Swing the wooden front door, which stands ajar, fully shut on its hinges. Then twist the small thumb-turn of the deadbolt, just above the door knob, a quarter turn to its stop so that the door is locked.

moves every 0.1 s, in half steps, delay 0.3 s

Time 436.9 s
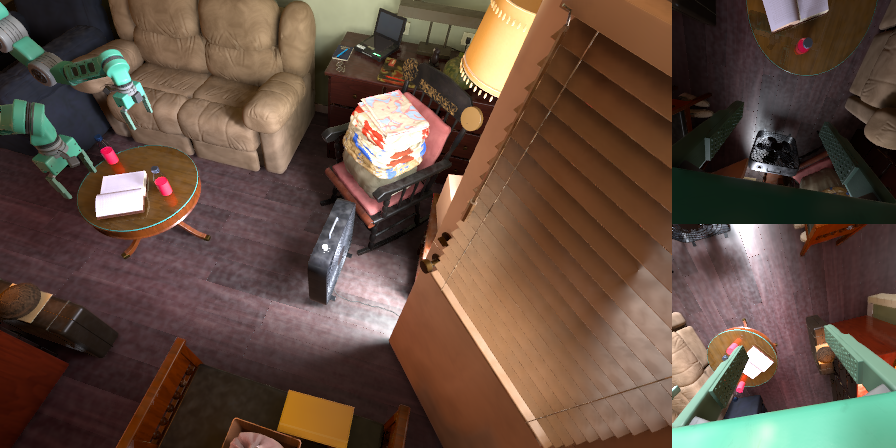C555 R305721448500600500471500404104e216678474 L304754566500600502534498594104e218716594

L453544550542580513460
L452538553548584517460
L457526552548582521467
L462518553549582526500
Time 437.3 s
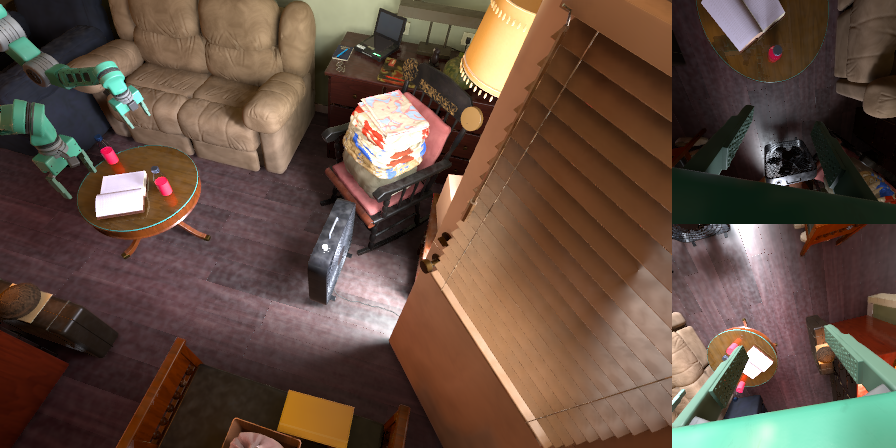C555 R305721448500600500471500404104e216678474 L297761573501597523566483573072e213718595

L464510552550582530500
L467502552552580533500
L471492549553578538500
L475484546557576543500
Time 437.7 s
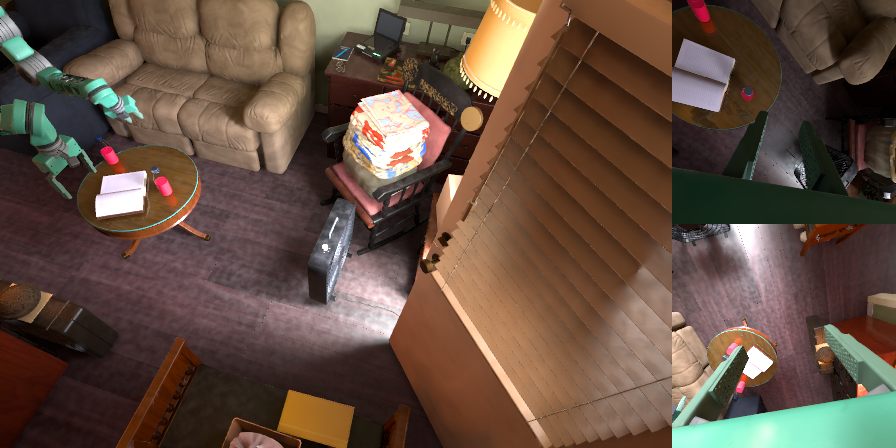C555 R305721448500600500471500404104e216678474 L289766583508586550596480519036e203719597

L478478541561574545500
L481472534562572546500
L484466529566568548500
L488460524569566549500
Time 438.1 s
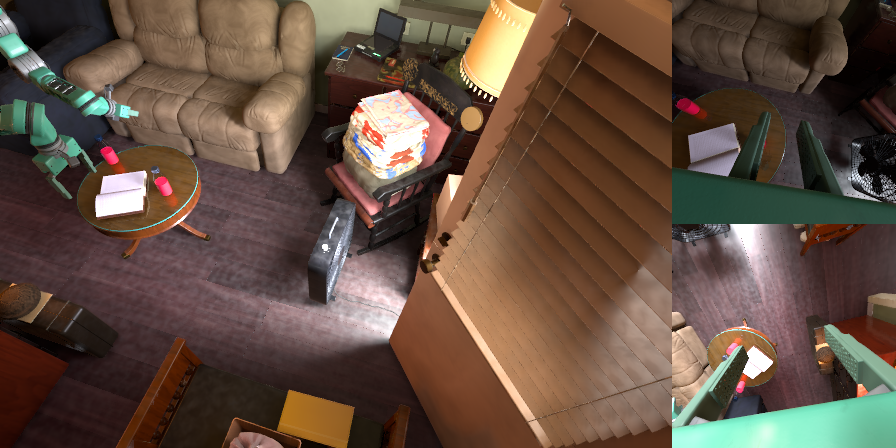C555 R305721448500600500471500404104e216678474 L284764592520567571594508466035e195719601

L490456517571562549500
L493452510574558549500
L496448501577552550500
L497446492581550549500
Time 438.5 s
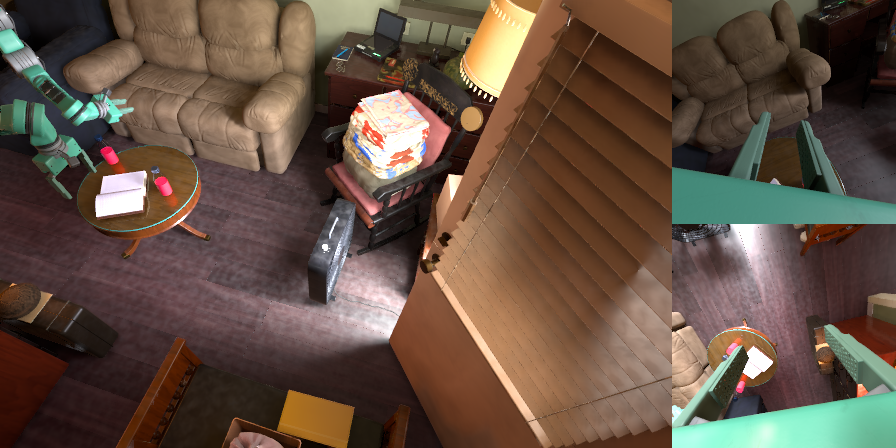C555 R305721448500600500471500404104e216678474 L281758598538542582561555443035e187718607

L498448487577542543500
L496456485569534536500
L496468485551524525500
L497480490535516516500
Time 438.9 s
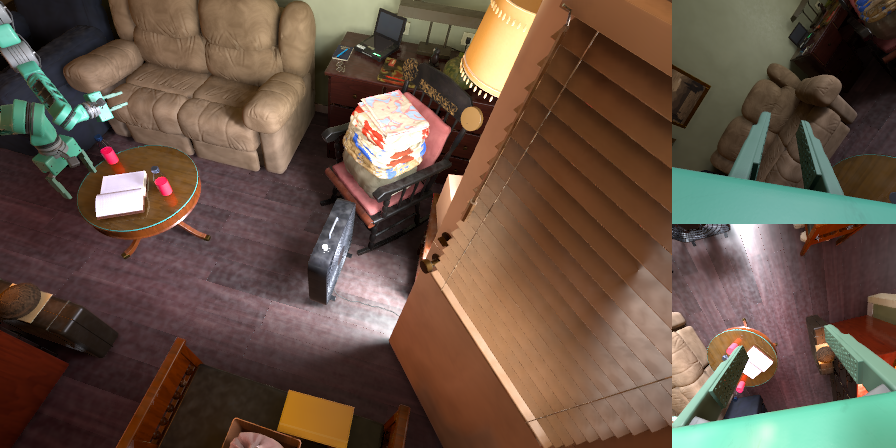C555 R305721448500600500471500404104e216678474 L280748597558515580519593468035e181715613

L498488494520508510500
hold
hold
hold
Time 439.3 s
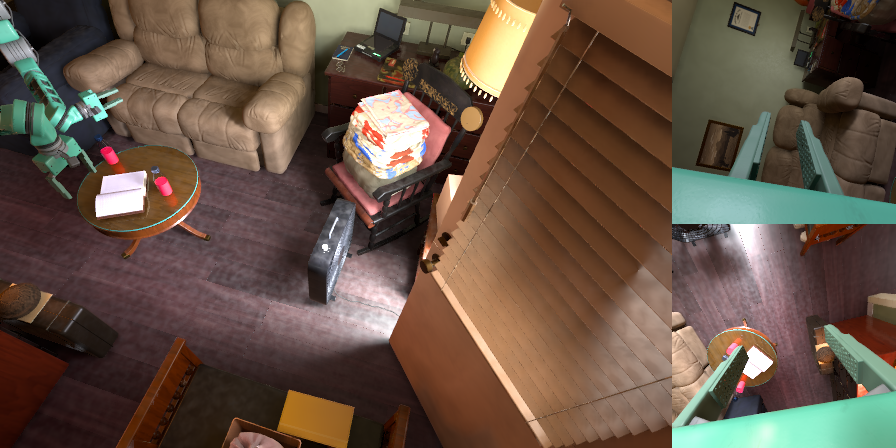C555 R305721448500600500471500404104e216678474 L279742595569501573501600498035e178713619

hold
B502501499
B505503497
B508506495
B511509494
B514511492
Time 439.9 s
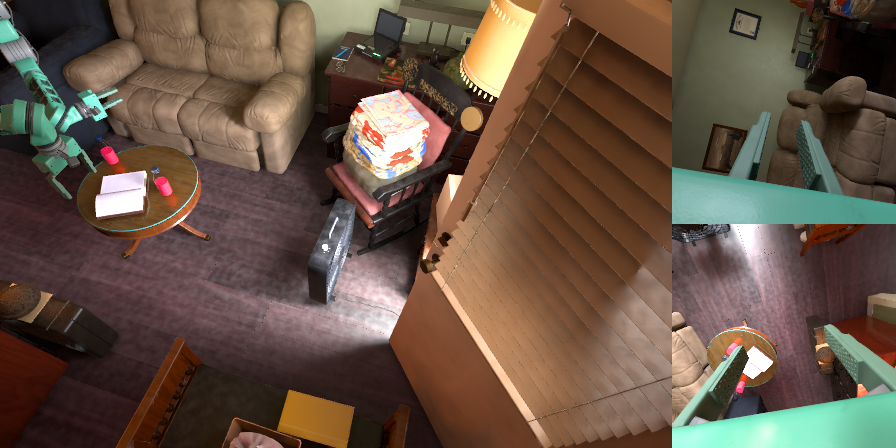C555 R305721448500600500471500404104e216678474 L279741595569500572500600500035e179713619

B517512490
B520514488
B524517486
B527520484
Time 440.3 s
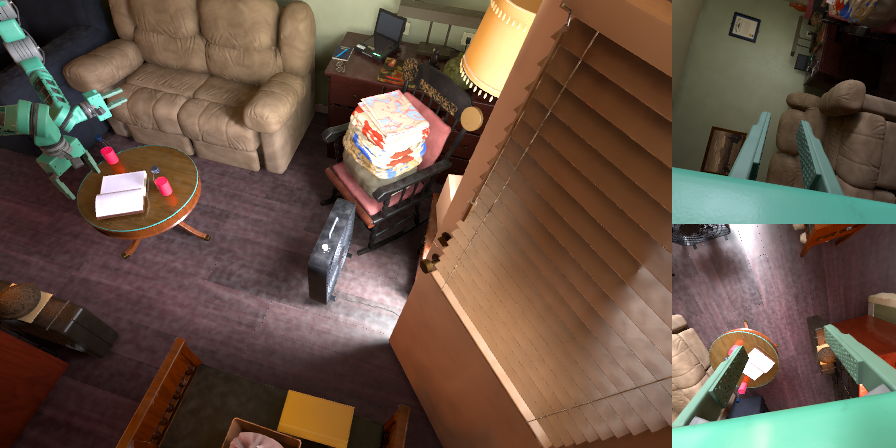C555 R309721448500600500470500405104e220678475 L285741595570500571500600500035e185713621

B530521483
B532523481
B535525479
B537527478
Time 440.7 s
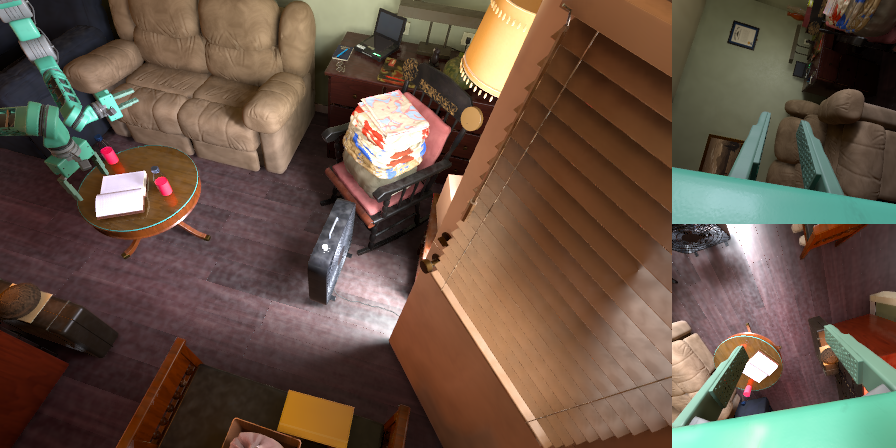C555 R316721446500600500466500406104e229678477 L299741594573500568500600500035e199713624

B540529476
B542530475
B546532474
B548534472
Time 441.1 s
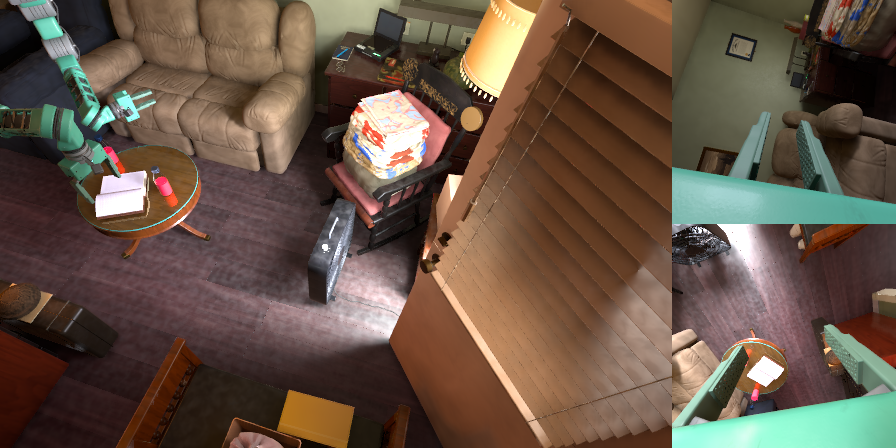C555 R326721444500600500460500408104e241678479 L318741592577500564500600500035e221713628

B549535471
B551536470
B553537469
B555538468
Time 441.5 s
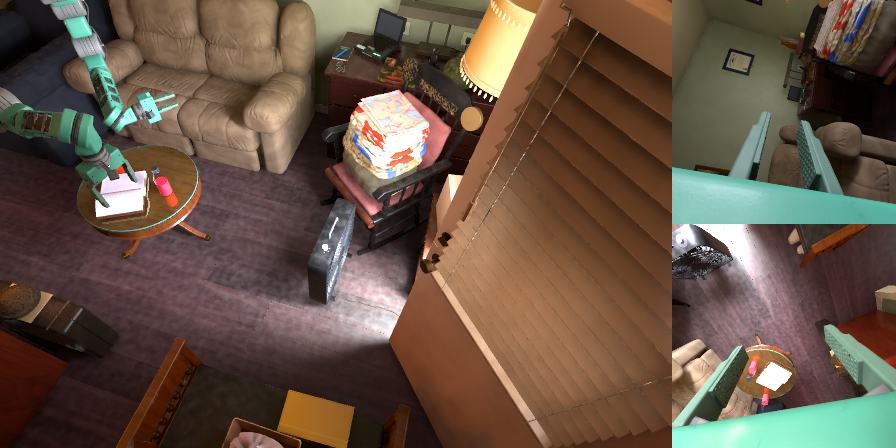C555 R341721439500600500453500412104e258678481 L344741588582500558500600500035e249713631

B557540467
B559541466
B560541465
B561542465
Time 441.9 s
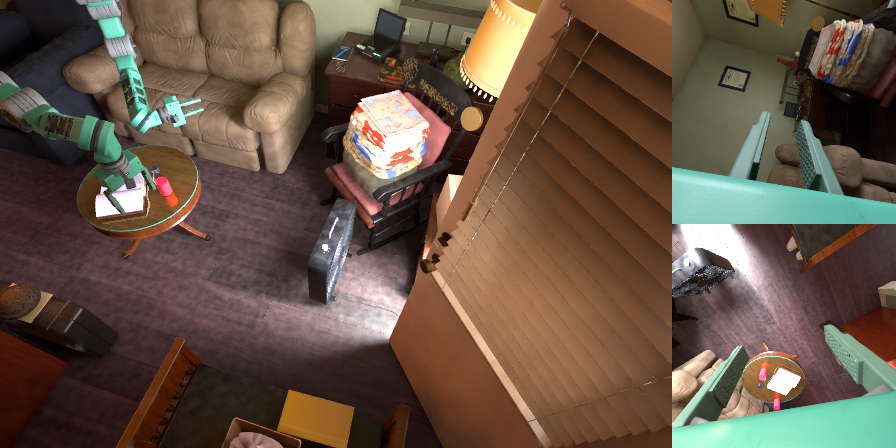C555 R356721433500600500445500416104e278678482 L372741580587500550500600500035e283713632

B562543464
B563544464
B563544463
B564544463
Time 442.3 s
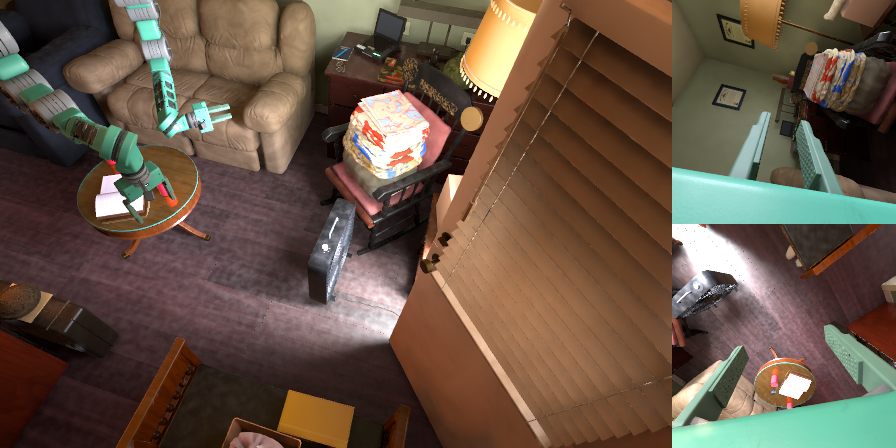C555 R372721423500600500437500422104e300678481 L404741568591500541500600500035e320713629

B564544463
B564544463
B564544463
B564545462
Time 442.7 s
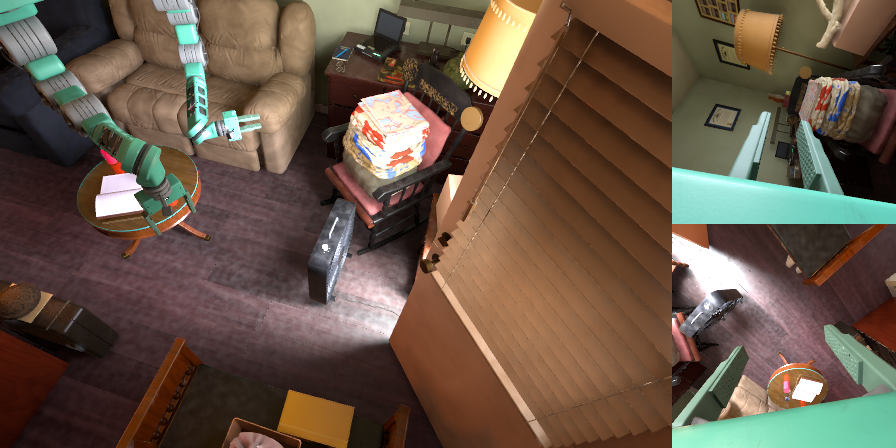C555 R389721412500600500429500430104e323678477 L437741553595500531500600500035e360713622

B564544463
B563543464
B562543464
B562543463
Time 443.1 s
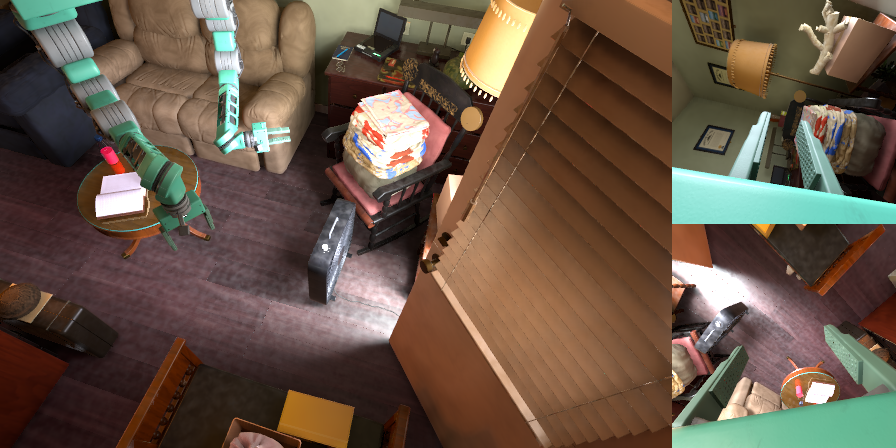C555 R405721398500600500422500438104e347678470 L468741533598500520500600500035e399713611

B560542465
B559541466
B558541466
B557540467
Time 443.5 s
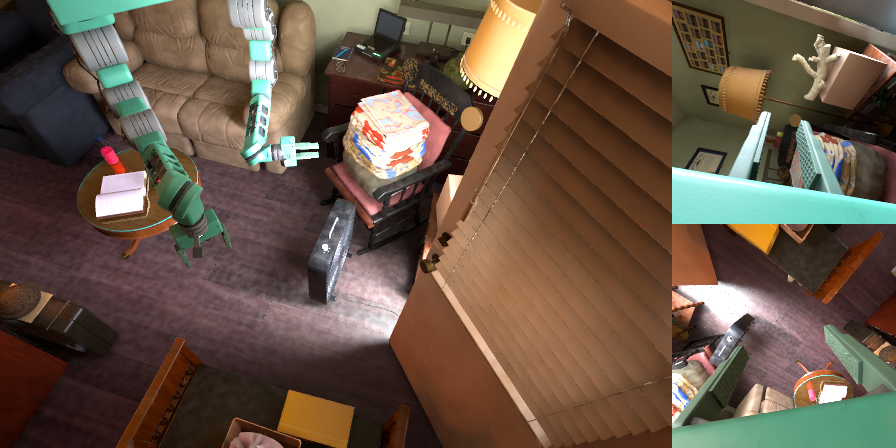C555 R419721384500600500415500447104e368678461 L496741511600500509500600500035e435713595

B555538468
B554537469
B551536470
B549535471
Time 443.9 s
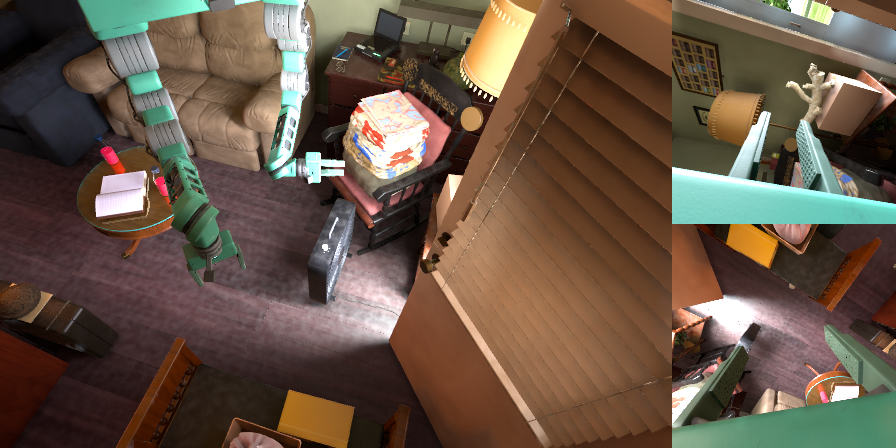C555 R430721369500600500410500456104e388678451 L519741488600500499500600500035e468713578

B547533472
B545531474
B542530475
B540529476
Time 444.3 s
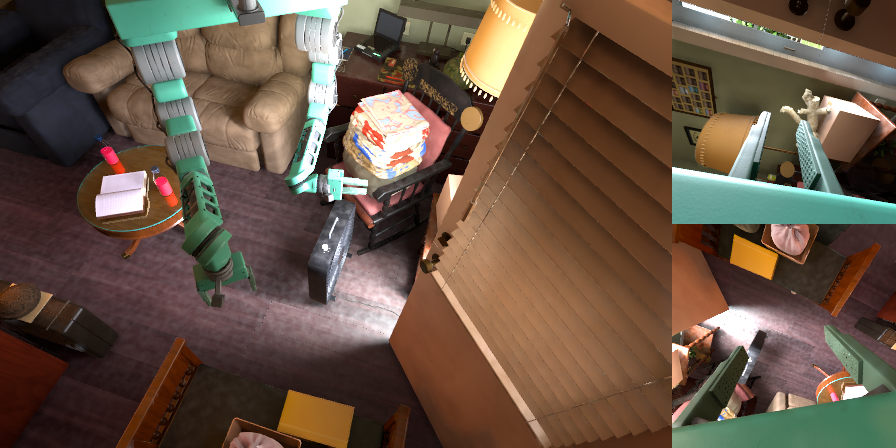C555 R438721354500600500407500464104e404678440 L538741465600500490500600500035e495713559

B537527478
B535525480
B532523482
B530521483
